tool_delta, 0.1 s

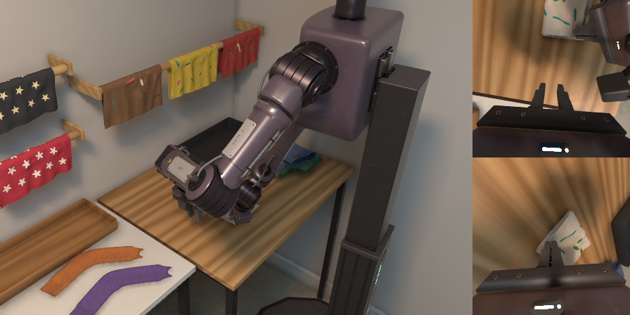R 16 993 1166, -20 85 49, -26 -53 81, 2. L -107 926 1086, 8 97 21, 83 5 -55, 23. Base. Camera 1822, 1 54 84, 100 -3 0

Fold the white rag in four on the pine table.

R500496497500500500519 L500500500 B500500500
